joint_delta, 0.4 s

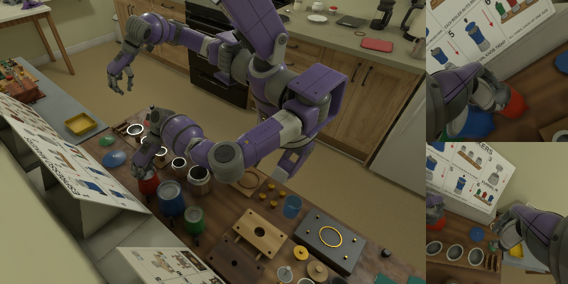R joints 120 84 -68 121 80 -81 37, 456 -339 304, 0 0 -100, 100 -1 0, 16, tips 15 31 124, 24 62 125, 6 62 125, -10 40 66. L joints 103 1 -89 88 39 -95 98, 522 -109 97, 1 -1 -100, -98 -21 -1, 32, tips 14 -23 124, 23 -70 125, 6 -69 125, -10 -40 66. Torso joints 414. Base. Camera 677 525 832, -42 -58 -70, -81 59 0

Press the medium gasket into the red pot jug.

R501499501499501499499499t500500499i500500500m500500500r500500500 L498502502501500500499490t503487498i500506499m500504499r500500499 B500500500
